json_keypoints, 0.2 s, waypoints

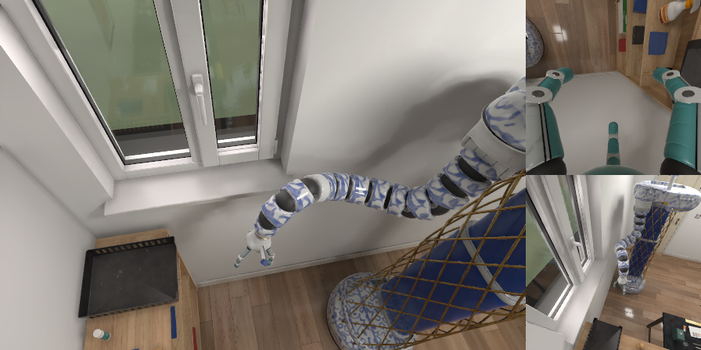R 804 -189 1202, 25 11 -96, 83 -53 16, 124, tips 0 -70 147, 60 35 147, -60 35 147. Camera 891 203 2325, -15 -54 -83, -98 20 4
{"arm": {"points": [773.8, -202.1, 1317.1, 743.8, -151.3, 1190.3, 863.6, -227.1, 1212.8], "thumb": [0.0, -69.9, 146.7], "index": [60.4, 34.8, 146.9], "middle": [-60.4, 34.8, 146.9]}}

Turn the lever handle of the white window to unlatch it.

{"arm": {"points": [797.6, -197.8, 1332.8, 791.6, -155.4, 1203.9, 883.8, -236.7, 1235.4], "thumb": [0.0, -63.9, 146.7], "index": [50.4, 29.8, 146.9], "middle": [-50.4, 29.8, 146.9]}}
